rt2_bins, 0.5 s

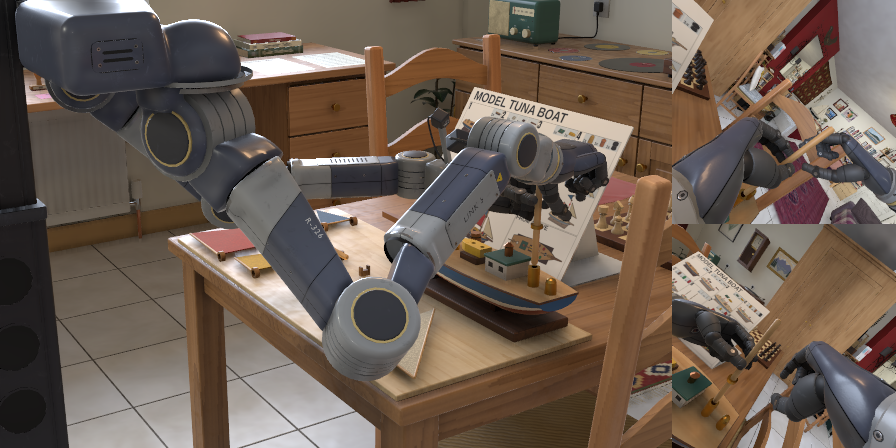R 615 -276 230, 48 13 -87, 84 22 50, 13, tips 15 27 124, 15 67 125, 6 43 74, -10 41 66, -22 39 60. L 616 -203 218, -27 -96 -3, -96 27 -4, 5, tips 15 -37 125, 24 -57 125, 6 -57 126, -10 -43 56, -22 -42 51. Base. Camera -359 -1230 651, 50 81 -32, 85 -52 -1

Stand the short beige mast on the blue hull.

0 128 128 128 128 128 128 219 128 128 128 128 128 128 128 128 128 128 128 128 128 128 128 128 128 124 127 128 128 255 128 128 128 128 128 128 128 128 128 128 128 128 128 128 128 128 128 128
